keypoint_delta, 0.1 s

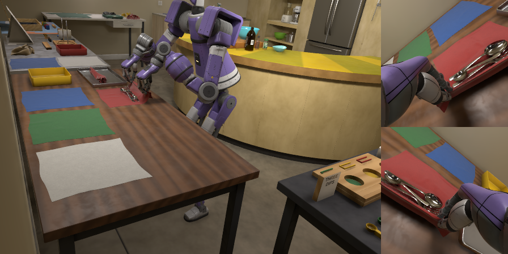R -286 476 1604, 7 100 4, -85 8 -51, 0, tips 15 37 125, 24 47 125, 7 49 126, -10 43 56. L -184 475 1433, 7 100 4, 86 -8 51, 0, tips 15 -37 125, 25 -48 125, 7 -49 126, -10 -43 56. Base. Camera 1409, 3 41 91, 100 -8 0

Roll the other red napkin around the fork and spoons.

R485495491509497506509499506t502515495i498495498m499492496r500500500 L485495491509497507509499507t501486495i497507497m499507496r500501501 B500500500
